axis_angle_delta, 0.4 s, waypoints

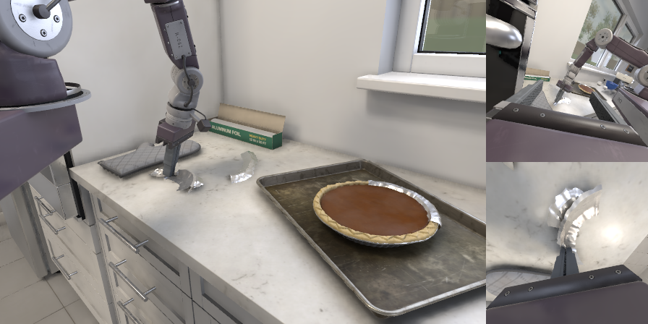R 437 -265 16, 11 29 -95, -94 34 0, 2. L 387 89 283, 16 -98 -7, -98 -17 12, 110. Camera -392 -475 375, 93 1 -38, 0 -100 -3

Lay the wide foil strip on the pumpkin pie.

right position: 0.0 0.0 2.5; gripper: 0.5
left position: 0.0 0.0 0.0
